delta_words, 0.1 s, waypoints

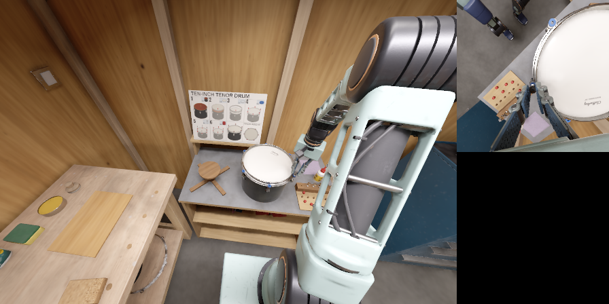R 320 568 437, 0 100 0, -82 0 57, 15. Base. Camera 808, 0 71 70, 100 0 0

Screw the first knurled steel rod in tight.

R down 2 cw 55 close 7 B500500500
